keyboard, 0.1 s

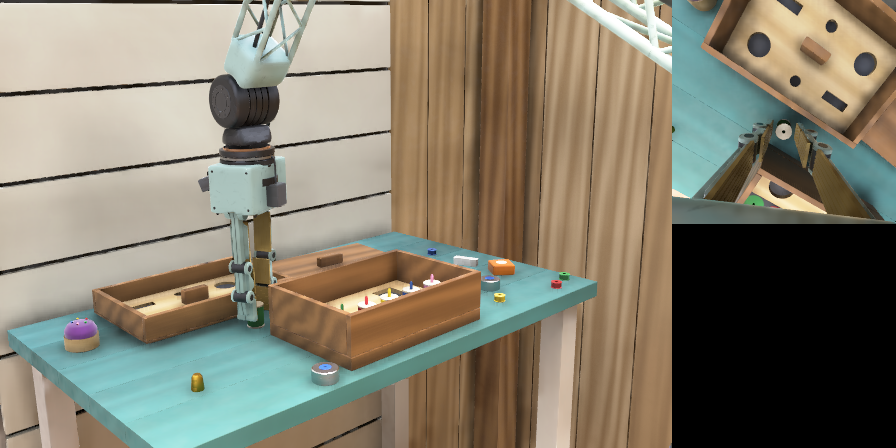R -147 439 1237, 0 100 0, 40 0 92, 44. Base. Camera 484, -1 24 97, 100 2 0

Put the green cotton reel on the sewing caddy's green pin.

-
